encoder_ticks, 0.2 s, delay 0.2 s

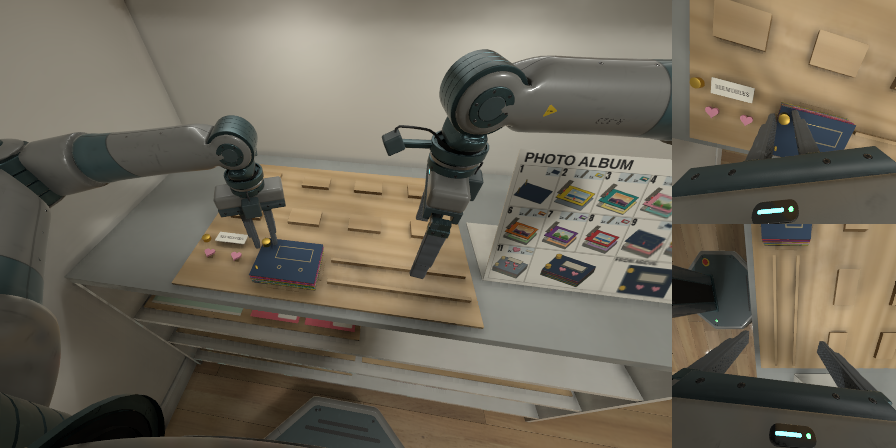R joints 104 32 -88 127 -75 91 13, 447 -101 167, 1 0 -100, 99 -14 1, 128. L joints 85 51 -84 126 88 -94 98, 487 240 57, 0 0 -100, 40 -92 0, 30. Torso joints 603. Base. Head 9 47. Camera 134 13 528, 67 10 -73, 15 -99 0
3234,2411,1052,3488,1196,3083,2195,128,3017,2633,1093,3486,3054,981,3166,30,603,0,0,2048,2146,2582

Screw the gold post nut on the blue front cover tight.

3234,2411,1052,3488,1196,3083,2195,128,3014,2634,1096,3486,3055,980,3272,14,604,0,0,2048,2146,2582
